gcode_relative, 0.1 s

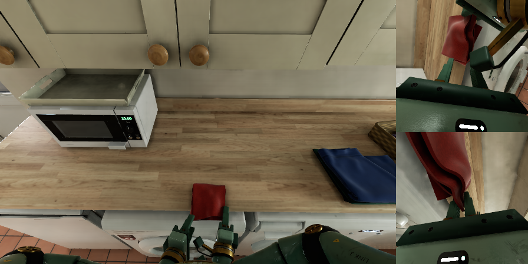R 320 -105 921, 96 -19 -19, 19 -3 98, 11. L 268 25 948, 80 -31 -51, -54 0 -84, 40. Base. Head 0 46. Camera 99 0 1583, 70 0 -72, 0 -100 0

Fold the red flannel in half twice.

T1 G91 G1 X-0.4 Y-0.2 Z0.0 A0.0 B0.0 C0.0 S6.0
